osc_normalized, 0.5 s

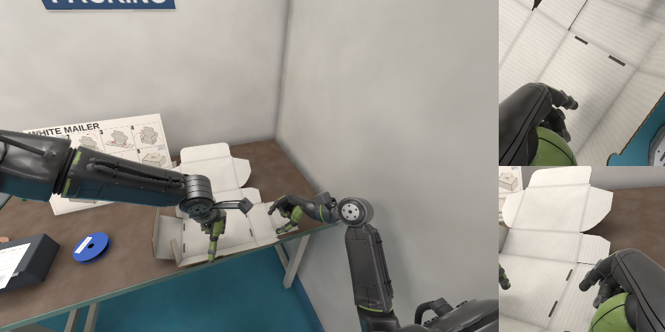R 405 -211 927, 3 71 -70, 100 -5 0, 34, tips 15 13 124, 15 80 125, 6 44 74, -10 40 66, -21 39 60. L 396 -30 913, -37 16 -91, -83 38 40, 72, tips 15 12 123, 15 -106 123, 6 -43 74, -10 -40 66, -21 -39 59. Base. Head -18 40. Camera 104 -29 1428, 73 -24 -64, -31 -95 0

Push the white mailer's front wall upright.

[-0.002, 0.001, 0.001, 0.000, 0.000, 0.000, 0.30, 0.000, 0.000, 0.000, 0.000, 0.000, 0.000, 0.000, 0.000, 0.000, 0.000, 0.000, 0.000, 0.000, 0.000, 0.000, -0.005, -0.002, -0.127, -0.003, -0.001, 0.001, -0.50, 0.000, 0.000, 0.000, 0.000, 0.000, 0.000, 0.000, 0.000, 0.000, 0.000, 0.000, 0.000, 0.000, 0.000, 0.000, 0.000, 0.000, 0.000, 0.000, 0.000]
